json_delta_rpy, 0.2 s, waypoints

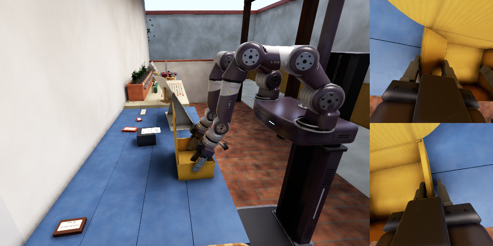R 496 -131 814, 53 -1 -84, 2 -100 3, 30. L 493 93 847, 46 -10 -88, 0 -99 11, 57. Base. Camera 582 789 1344, -6 -92 -39, -100 7 -1

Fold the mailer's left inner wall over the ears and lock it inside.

{"right": {"position": {"x": -0.6, "y": -0.2, "z": -6.0}, "rotation": {"roll": -0.1, "pitch": -1.4, "yaw": 0.2}}, "left": {"position": {"x": 1.2, "y": -0.8, "z": -7.0}, "rotation": {"roll": 0.1, "pitch": -0.4, "yaw": 0.0}}, "base": {"forward": -0.1, "left": -0.2, "turn_left": 0.0}}
